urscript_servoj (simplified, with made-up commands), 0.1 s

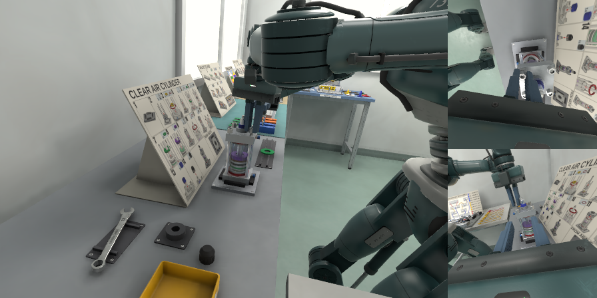R joints 39 70 -66 85 -6 70 -117, 424 -256 966, 12 99 -1, 99 -12 0, 34. L joints 82 9 -85 91 -99 94 150, 421 -36 957, 1 1 -100, 93 -36 1, 12. Torso joints 416. Base. Camera 376 608 1143, 16 -92 -37, -98 -20 7
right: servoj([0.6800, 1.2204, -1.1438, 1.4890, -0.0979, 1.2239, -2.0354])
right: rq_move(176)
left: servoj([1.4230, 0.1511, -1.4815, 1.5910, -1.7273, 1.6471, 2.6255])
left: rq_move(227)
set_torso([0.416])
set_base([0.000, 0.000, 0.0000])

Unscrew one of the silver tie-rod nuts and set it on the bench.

left: servoj([1.4288, 0.1565, -1.4724, 1.5960, -1.7174, 1.6486, 2.6071])
left: rq_move(255)
set_base([0.000, 0.000, -0.0001])
